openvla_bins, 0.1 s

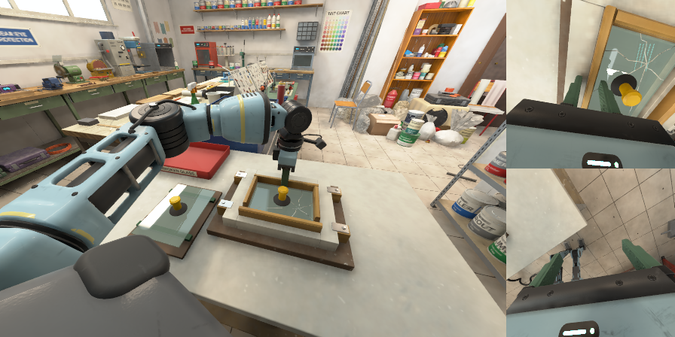R 462 206 104, 0 81 59, 82 34 -47, 110. L 105 35 552, 1 81 59, -26 57 -78, 32. Base. Camera 425, 0 -81 -59

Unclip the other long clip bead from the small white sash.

128 128 128 128 128 128 255 128 128 128 128 128 128 0 128 128 128
